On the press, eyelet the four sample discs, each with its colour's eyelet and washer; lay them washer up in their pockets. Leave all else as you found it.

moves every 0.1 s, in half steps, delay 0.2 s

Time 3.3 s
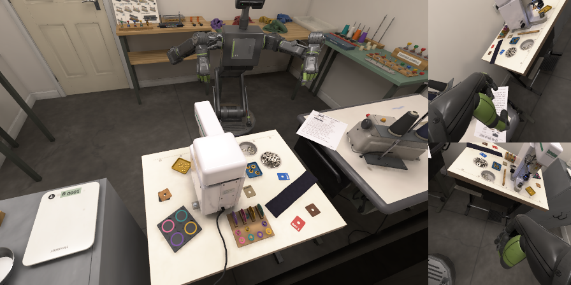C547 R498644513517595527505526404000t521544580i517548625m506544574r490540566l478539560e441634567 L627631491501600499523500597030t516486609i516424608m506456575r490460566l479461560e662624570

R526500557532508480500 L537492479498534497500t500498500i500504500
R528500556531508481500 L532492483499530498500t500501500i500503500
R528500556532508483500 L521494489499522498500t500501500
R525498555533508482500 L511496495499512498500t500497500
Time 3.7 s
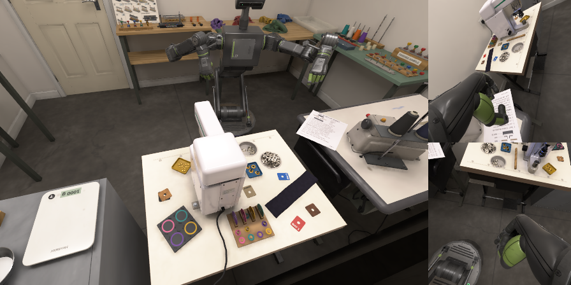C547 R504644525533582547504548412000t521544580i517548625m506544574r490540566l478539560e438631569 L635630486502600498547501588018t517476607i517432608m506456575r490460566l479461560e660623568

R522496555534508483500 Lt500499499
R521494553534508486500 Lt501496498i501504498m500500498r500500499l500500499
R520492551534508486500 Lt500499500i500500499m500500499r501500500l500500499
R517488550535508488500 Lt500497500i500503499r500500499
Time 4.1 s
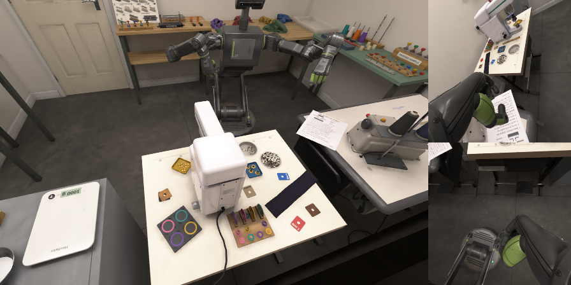C547 R510643538545564563506568427000t521544580i517548625m506544574r490540566l478539560e437633571 L637629484503600497554501584016t517475606i517434608m506456575r490460566l479461560e658621567

R515484547536506489500 Lt500499501i499498501m500500501r500500501l500500501
R512482546537506491500
R511480545535506492500
R511478545536506494500 L501498502i500499500
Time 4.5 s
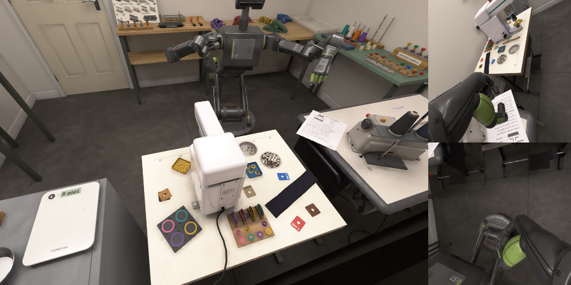C547 R514640549553541574509584447000t521544580i517548625m506544574r490540566l478539560e436635573 L637629485503600497554501584012t517473606i517435607m506456574r490460566l479461559e658621567

R510476543537504496500
R508474542537504496500e495496508
R504472540537504496500e491494512
R503470538537504498500
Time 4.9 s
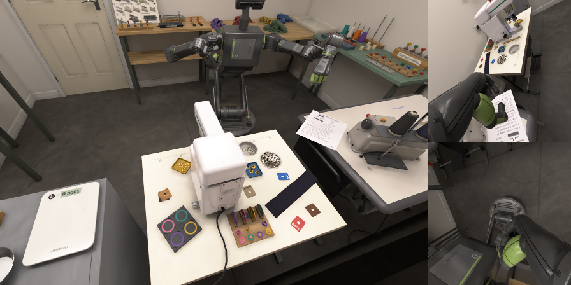C547 R516635559558517580511595472000t521544580i517548625m506544574r490540566l478539560e435636575 L638629484503600497554501584013t517473607i517433608m506456574r490460567l478461560e658621567

R503468538538502500500
R503466536538502500500
R502468534538502500500
R500468531538502500500
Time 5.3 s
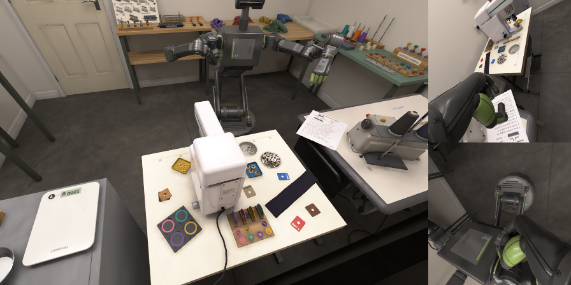C547 R517627567560494580511599499000t521544580i517548625m506544574r490540566l478539560e433635577 L638629484503600497554501584013t517473607i517433608m506456574r490460567l478461560e658621567

R499466529538500500500
R499464524536500501500
R499464522536500501500
R498466520537500503500
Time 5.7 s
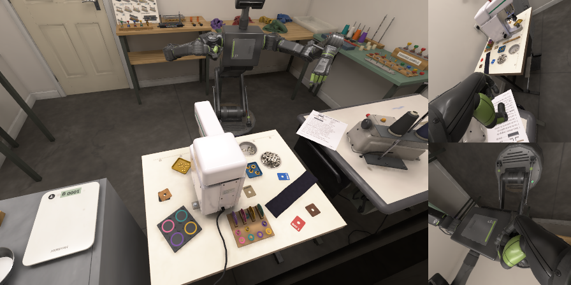C547 R516619573561473574510596527000t521544580i517548625m506544574r490540566l478539560e432635579 L637629484503600497554501584013t517473607i517433608m506456574r490460567l478461560e658621567

R499466517537498503500
R499464513537498503500
R496462509537498503500
R495462508537498503500
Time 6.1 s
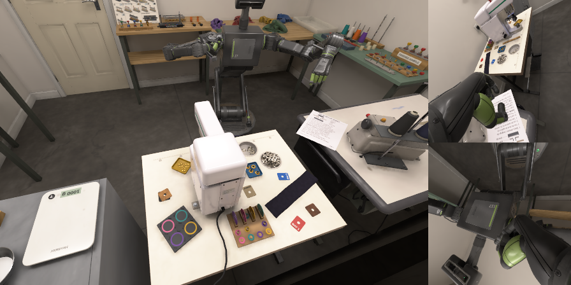C547 R516611576562455564507585553000t521544580i517548625m506544574r490540566l478539560e431635581 L637629484503600497554501584013t517473607i517433608m506456574r490460567l478461560e658621567

R494464506537496503500
R494462501538496504500
R494462499536496506500
R495462496536496506500
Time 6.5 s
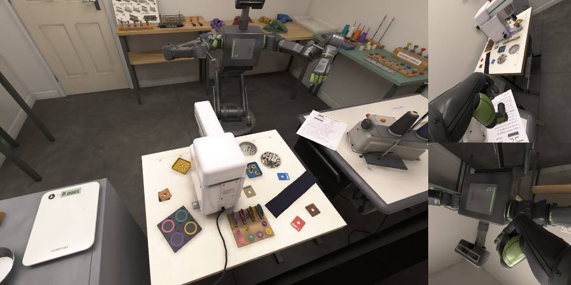C547 R515603577563441551503567574000t521544580i517548625m506544574r490540566l478539560e430635583 L637629484503600497554501584013t517473607i517433608m506456574r490460567l478461560e658621567

R494462494537494503500
R492464491537494503500
R493464488536494506500
R493466485536494506500
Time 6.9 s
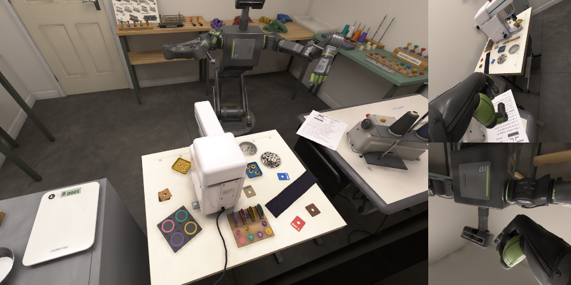C547 R514594574564431535498544590000t521544580i517548625m506544574r490540566l478539560e429635584 L637629484503600497554501584013t517473607i517433608m506456574r490460567l478461560e658621567

R492466484537494503500
R493468481537494503500
R493470481535492504500
R493472478535492504500
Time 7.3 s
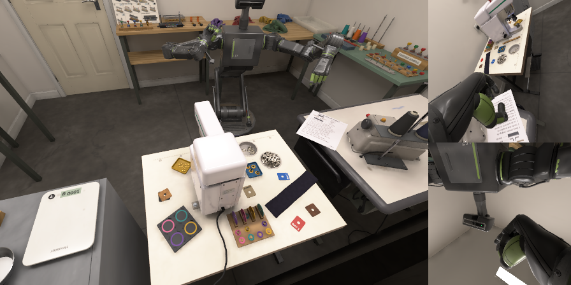C547 R512587570566427518492517598000t521544580i517548625m506544574r490540566l478539560e428635586 L637629484503600497554501584013t517473607i517433608m506456574r490460567l478461560e658621567

R493472474537492503500
R494474471537492503500
R493476469537492503500e497492507
R493478466535494504500
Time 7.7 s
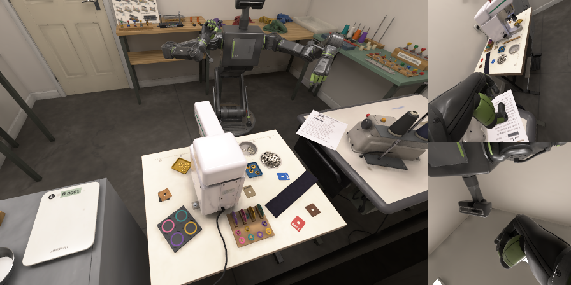C547 R510581563568426502486489598000t521544580i517548625m506544574r490540566l478539560e428634587 L637629484503600497554501584013t517473607i517433608m506456574r490460567l478461560e658621567

R492478465535492504500
R493480462536492501500
R493482459536492501500
R493484459536492501500
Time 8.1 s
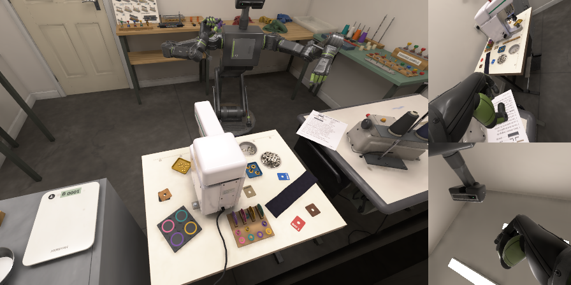C547 R509577555571430486480462591000t521544580i517548625m506544574r490540566l478539560e427633589 L637629484503600497554501584013t517473607i517433608m506456574r490460567l478461560e658621567

R491486459536492501500
R491488459536492501500
R493490459536490501500
R495492470529492501500
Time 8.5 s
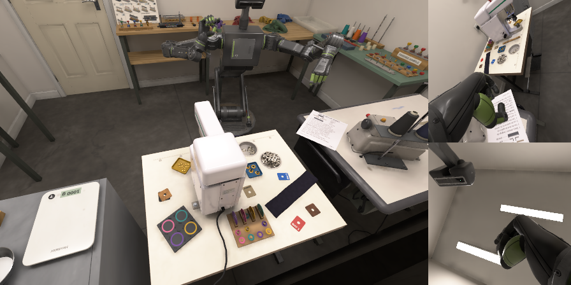C547 R507574545573437473476439576000t521544580i517548625m506544574r490540566l478539560e427633589 L637629484503600497554501584013t517473607i517433608m506456574r490460567l478461560e658621567

R497496488
hold
hold
hold
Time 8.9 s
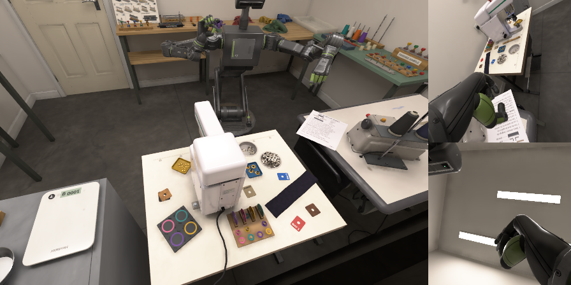C547 R507573539575443467473428563000t521544580i517548625m506544574r490540566l478539560e427633590 L637629484503600497554501584013t517473607i517433608m506456574r490460567l478461560e658621567

hold
R502496503 L502496503
R503496505
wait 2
R500496500503500501500
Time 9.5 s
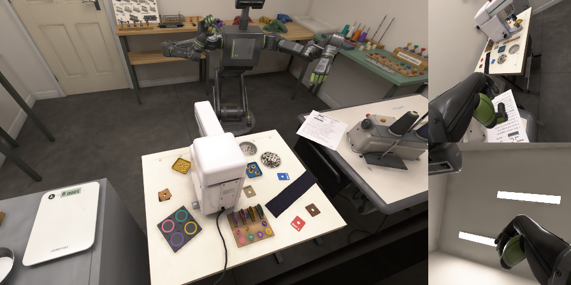C547 R507573539575443466473428564000t521544580i517548625m506544574r490540566l478539560e426633590 L638629485503600497554501584013t517473607i517433608m506456574r490460567l478461560e658620567

R497496483514496500500
R495496465528492499500
R494498457535492499500
R493500455538492500500 L501498502
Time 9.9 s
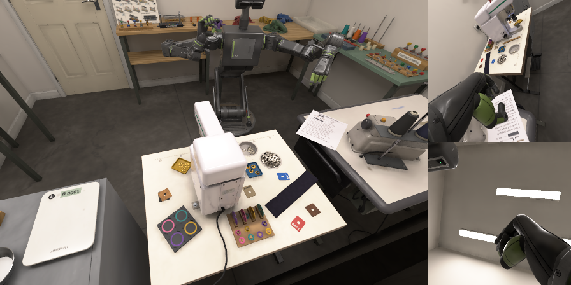C547 R506573536576445464472423558000t521544580i517548625m506544574r490540566l478539560e426633590 L638629485503600497554501584013t517473607i517433608m506456574r490460567l478461560e658620567

R491504456537490498500
R491506456537490498500
R493508455537492498500
R493508455537492498500
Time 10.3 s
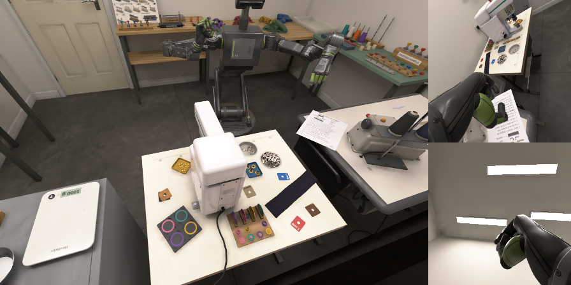C547 R505574526579456456469411532000t521544580i517548625m506544574r490540566l478539560e426632591 L638629485503600497554501584013t517473607i517433608m506456574r490460567l478461560e658620567

R491512456537492498500
R491514456536492497500e498490501
R492516458536492497500
R493516459537492496500
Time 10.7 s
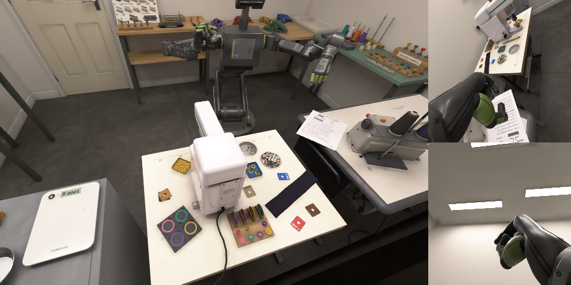C547 R503577515581469451467406504000t521544580i517548625m506544574r490540566l478539560e426632591 L638629485503600497554501584013t517473607i517433608m506456574r490460567l478461560e658620567

R492518460537492496500
R493518462536492497500
R493520466536492497500
R494522468536492497500
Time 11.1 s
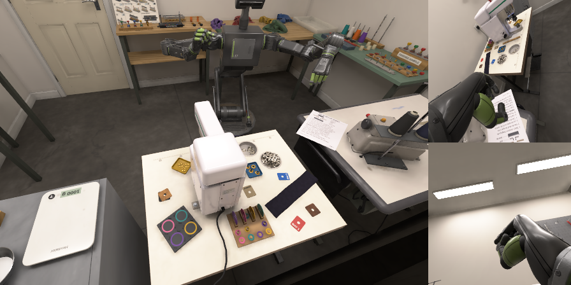C547 R502582505584481450465410476000t521544580i517548625m506544574r490540566l478539560e426631592 L638629485503600497554501584013t517473607i517433608m506456574r490460567l478461560e658620567

R493522469536494497500
R494524471537494496500
R495526473537492496500
R494528475536492497500
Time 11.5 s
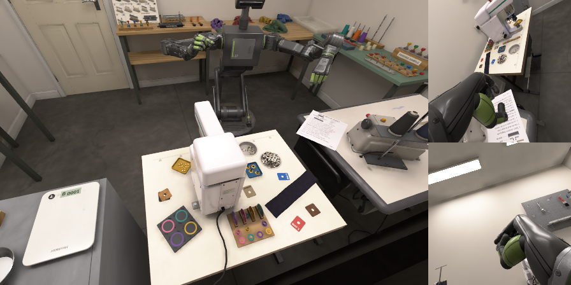C547 R501588498587492451465421450000t521544580i517548625m506544574r490540566l478539560e426630592 L638629485503600497554501584013t517473607i517433608m506456574r490460567l478461560e658620567

R493528478535492495500
R493530481536494494500
R493532481536494494500
R494532483535494495500
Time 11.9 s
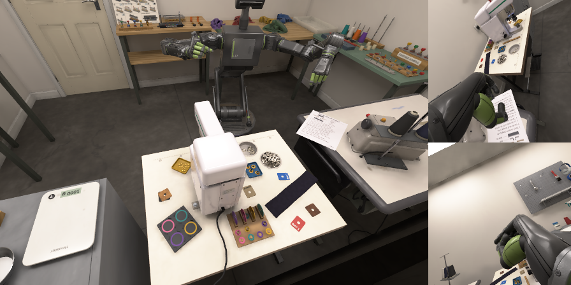C547 R500595492590502456466439428000t521544580i517548625m506544574r490540566l478539560e426630591 L638629485503600497554501584013t517473607i517433608m506456574r490460567l478461560e658620567

R495534484537492496500
R492534484537494496500
R492536484536494494500
R493534485536494494500
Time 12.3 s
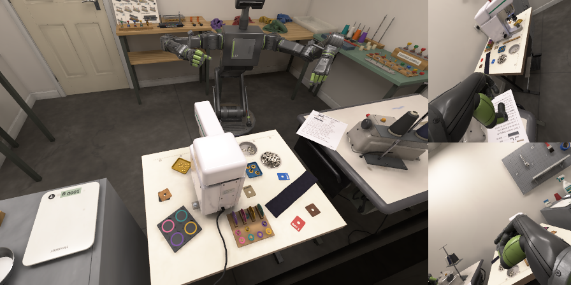C547 R499602488592510463469462413000t521544580i517548625m506544574r490540566l478539560e426624592 L638629485503600497554501584013t517473607i517433608m506456574r490460567l478461560e658620567

R495536484536494494500e507476489
R496532486533494496500
R496524490527494497500
R497516492520496497500
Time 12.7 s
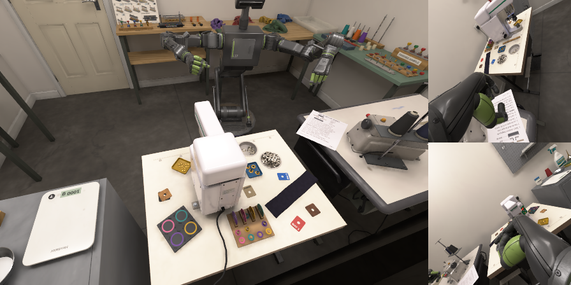C547 R497611485594515471472488405000t521544580i517548625m506544574r490540566l478539560e427619591 L638629485503600497554501584013t517473607i517433608m506456574r490460567l478461560e658620567

R501506497
hold
hold
hold
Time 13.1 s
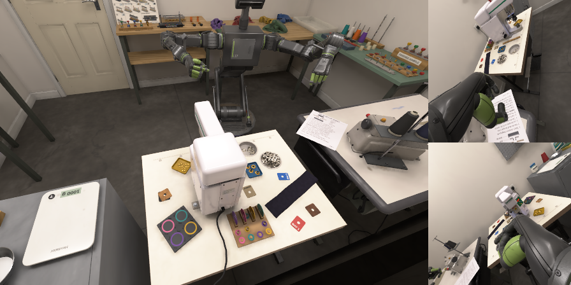C547 R497614483595517475475500403000t521544580i517548625m506544574r490540566l478539560e427617589 L638629485503600497554501584013t517473607i517433608m506456574r490460567l478461560e658620567

hold
Le507486507
Le514472515
L502498503e515468517
Le512470516
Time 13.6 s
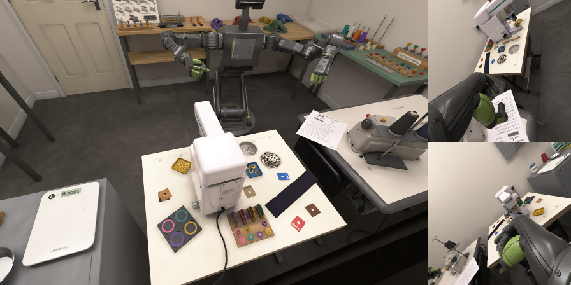C547 R497614483595517475475500403000t521544580i517548625m506544574r490540566l478539560e427617589 L638629484503600497554500584013t517473607i517433608m506456574r490460567l478461560e659619568

Le510468515
L501498502e506466510
Le505466511
Le502466511
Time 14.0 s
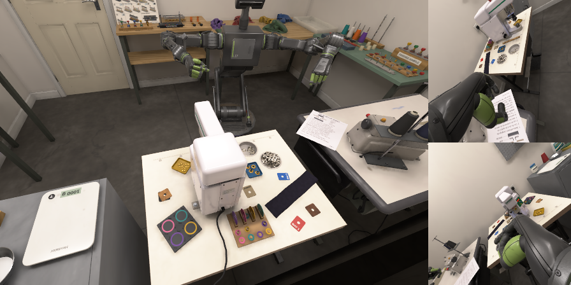C547 R497614483595517475475500403000t521544580i517548625m506544574r490540566l478539560e427617589 L638629485503600497554501584013t517473607i517433608m506456574r490460567l478461560e662612572

L500500504501500502500e500466512
Le497466511
L501498502500500500500e495468510
R501498502 L501498502e494468509
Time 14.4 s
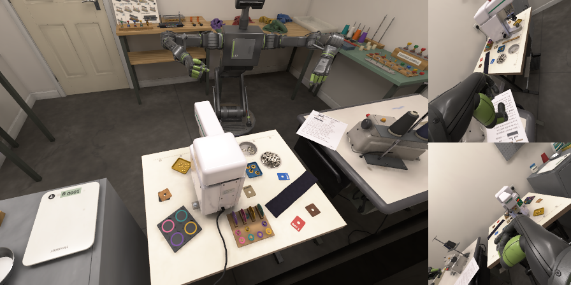C547 R497614483595517475475500403000t521544580i517548625m506544574r490540566l478539560e427617589 L638629485503600498554500584013t517473607i517433608m506456574r490460567l478461560e662605575

Le494468509
L502500503e491468508
Le488468507
Le485468507
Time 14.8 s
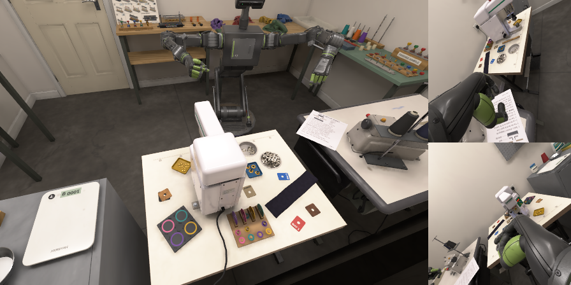C547 R497614483595517475475500403000t521544580i517548625m506544574r490540566l478539560e427617589 L638629485503600497554500584013t517473607i517433608m506456574r490460567l478461560e661598577

Le484468505
Le486476504
hold
hold
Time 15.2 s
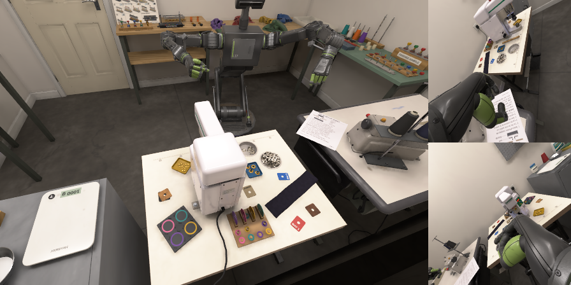C547 R497614483595517475475500403000t521544580i517548625m506544574r490540566l478539560e427617589 L638629485503600497554501584013t517473607i517433608m506456574r490460567l478461560e658591579

hold
hold
B504500498
B510499496
L502500499 B516499493
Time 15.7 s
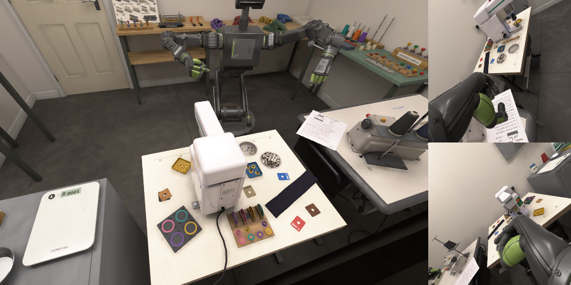C547 R497614483595517475475500403000t521544580i517548625m506544574r490540566l478539560e427618589 L638629485503600497554501584013t517473607i517433608m506456574r490460567l478461560e658589579

B523499491
B529499488
B535498485
B540497483
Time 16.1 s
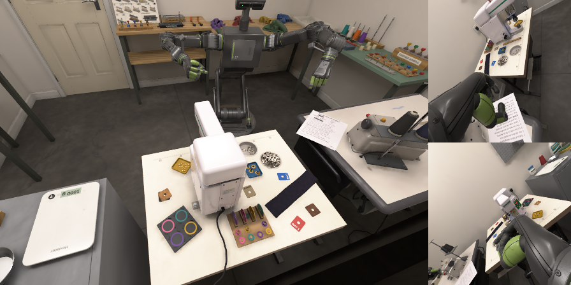C547 R494614477595517473472499404000t521544580i517548625m506544574r490540566l478539560e427618585 L634629475503600497556501583013t517473607i517433608m506456574r490460567l478461560e657590570

B545497481
B550496479
B554496477
B557496475
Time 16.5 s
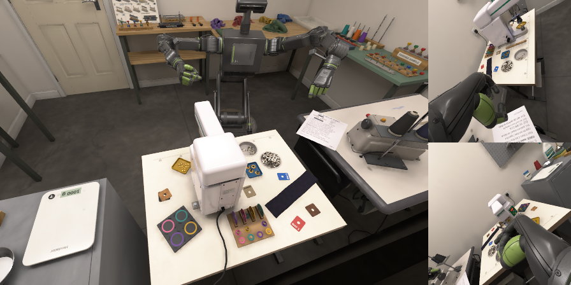C547 R486614462593517468467500406000t521544580i517548625m506544574r490540566l478539560e425617574 L626629453503600497561501580013t517473607i517433608m506456574r490460567l478461560e654590548

B559496474
B562495474
B564495473
B565495472
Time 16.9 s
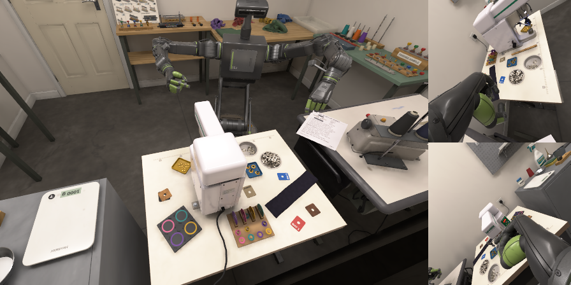C547 R473614442590517461460500408000t521544580i517548625m506544574r490540566l478539560e421618559 L612629422503600497567501575013t517473607i517433608m506456574r490460567l478461560e647590516

B565495472
B565495473
B564495473
B562495474
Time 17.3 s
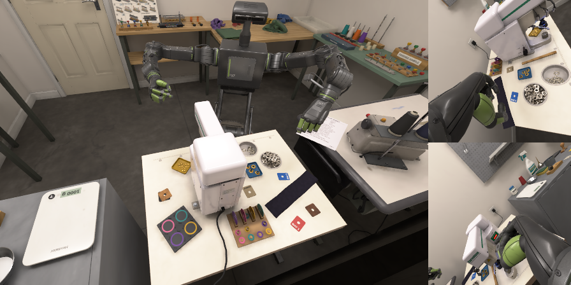C547 R457614421587517453452500412000t521544580i517548625m506544574r490540566l478539560e415618542 L594629389502600497573500569013t517473607i517433608m506456574r490460567l478461560e637590481

B559496475
B557496476
B553496477
B550497479
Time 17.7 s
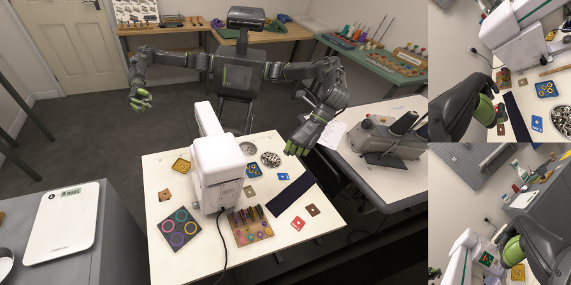C547 R441614402583517446446500416000t521544580i517548625m506544574r490540566l478539560e408618526 L575629360502600497578500563013t517473607i517433608m506456574r490460567l478461560e625589447

B545497480
B541497482
B534498485
L502496503 B529498488
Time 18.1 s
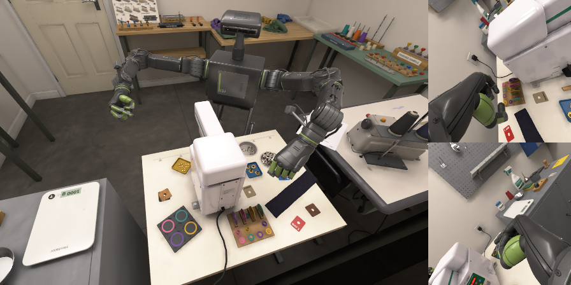C547 R427614389579517441440500420000t521544580i517548625m506544574r490540566l478539560e402618514 L558629338502600496582500558013t517473607i517433608m506456574r490460567l478461560e613589421

B523498491
B517499493
B510500495
hold
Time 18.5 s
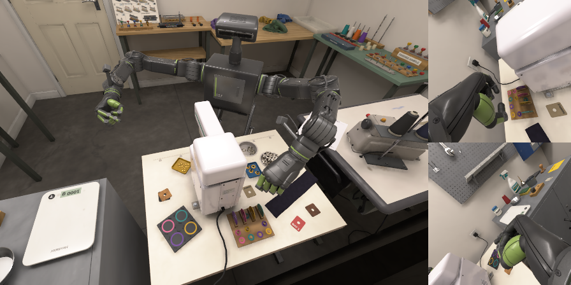C547 R418614382577517439438500422000t521544580i517548625m506544574r490540566l478539560e397618507 L548629326502600496584500555013t517473607i517433608m506456574r490460567l478461560e605589406

hold
hold
hold
hold
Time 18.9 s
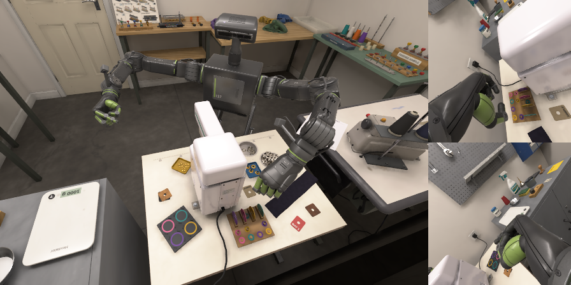C547 R417614381577517438437499422000t521544580i517548625m506544574r490540566l478539560e397618506 L546629325502600496584501554013t517473607i517433608m506456574r490460567l478461560e603589403

hold
R501504502e500508500 L503504501e500508500
R502516503e500520500 L502516503e500520500
R502530503e500534500 L502532503e500534500
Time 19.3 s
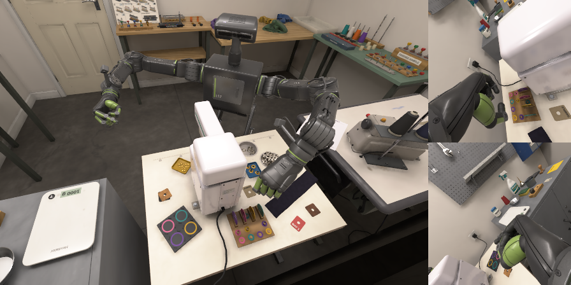C547 R417614381577517438437500422000t521544580i517548625m506544574r490540566l478539560e397618505 L546629324502600496584501554013t517473607i517433608m506456574r490460567l478461560e603590402

R501540502e500542500 L503542501e500542500
R501552502e500546500 L503550501e503546498
R503546501e500542500 L501546502e502542499
R503536501e500540500 L501540502e500540500
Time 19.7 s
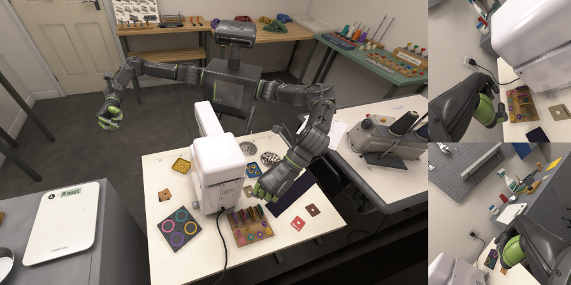C547 R417623381577517438437500422000t521544580i517548625m506544574r490540566l478539560e397624505 L546637324502600496584501554013t517473607i517433608m506456574r490460567l478461560e603596402

R504532502e499538498 L502534503e498538501
R501538502e500540500 L502538503e500542500
R501540502e500542500 L501540502e499544498
R501536502e499540498 L501538502e499542498
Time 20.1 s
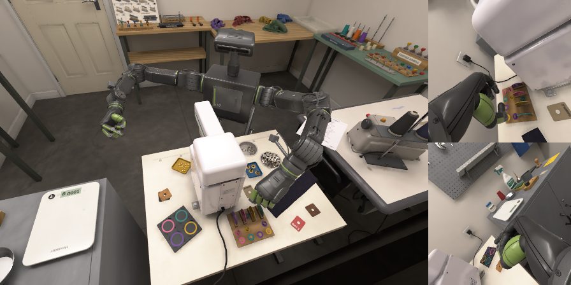C547 R417632381577517438437500422000t521544580i517548625m506544574r490540566l478539560e397633506 L546647325502600496584501554013t517473607i517433608m506456574r490460567l478461560e603605402

R503536501e500540500 L501538502e500540500
R503538501e500540500 L503538501e500540500
R501534502e500538500 L503534501e497538499
R501534502e500540500 L501536502e498540501
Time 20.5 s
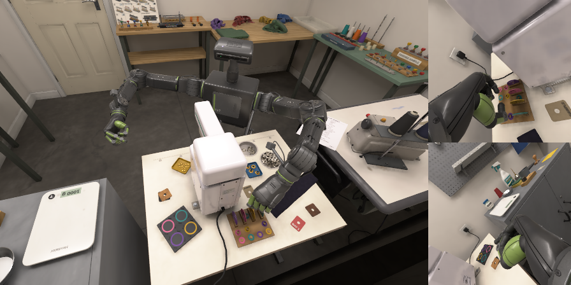C547 R417641381577517438437500422000t521544580i517548625m506544574r490540566l478539560e397642506 L546656325502600496584501554013t517473607i517433608m506456574r490460567l478461560e603614402

R501530502e500538500 L501530502e496538500
R503520501e502530499 L501520502e496530500
hold
hold
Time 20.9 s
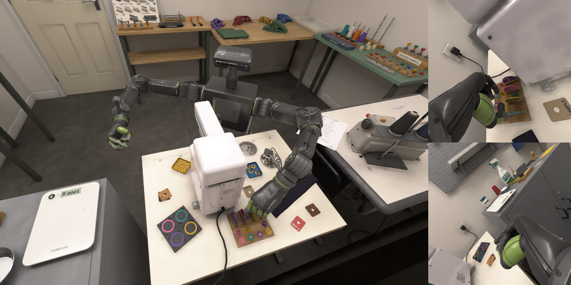C547 R417648381577517438437500422000t521544580i517548625m506544574r490540566l478539560e397651505 L546664325502600496584500554013t517473607i517433608m506456574r490460567l478461560e603623402

hold
L503502501
R501500502
L504500500
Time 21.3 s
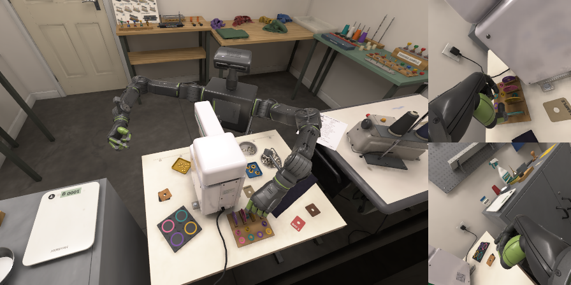C547 R417649381577517438437500422000t521544580i517548625m506544574r490540566l478539560e397652505 L546664325502600496584501554013t517473607i517433608m506456574r490460567l478461560e603624402

L511504491498506501500
L522512482498512501500e500536481
L531520471498518501500e493552474
L538524467498520501500e483548473
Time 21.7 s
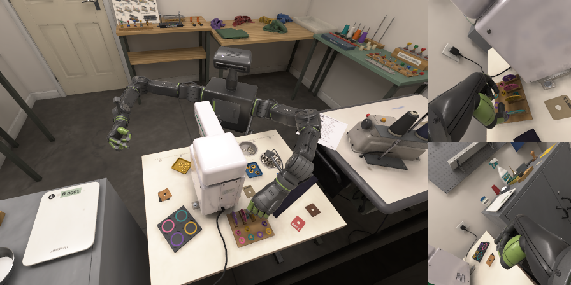C547 R417649381577517438437500422000t521544580i517548625m506544574r490540566l478539560e397652505 L548665323501600495585501552013t517473607i517433608m506456574r490460567l478461560e603625402

L531518474498516501500
L520510483498510501500
L510502494500506500500
hold
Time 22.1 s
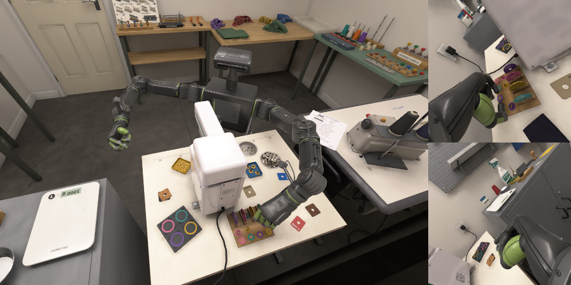C547 R417649381577517438437500422000t521544580i517548625m506544574r490540566l478539560e397652505 L554669317500600494591502541013t517473607i517433608m506456574r490460567l478461560e600635397

L501498502
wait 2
L501502502
L505516504501500497500
L510534505503500493500
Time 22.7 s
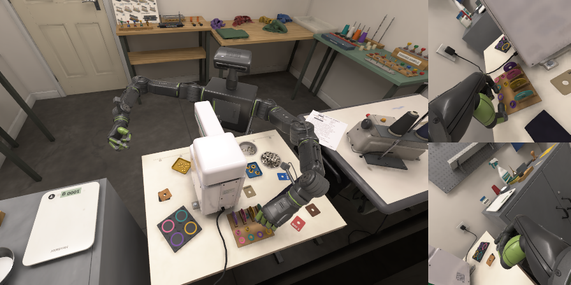C547 R417649381577517438437500422000t521544580i517548625m506544574r490540566l478539560e397652505 L555670316500600495592502539013t517473607i517433608m506456574r490460567l478461560e598636396

L510548505
L505554504501500497500
L501544502
L501530502
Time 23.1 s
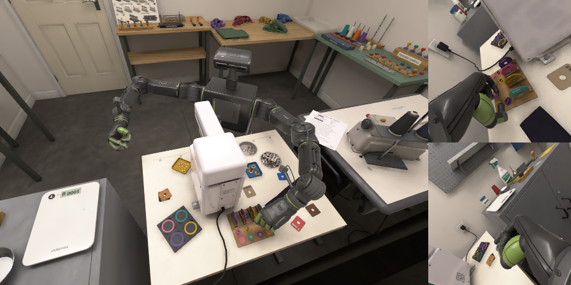C547 R417649381577517438437500422000t521544580i517548625m506544574r490540566l478539560e397652505 L557677317503600496592498539013t517473607i517433608m506456574r490460567l478461560e601638396

L501514502
hold
L501498502
hold
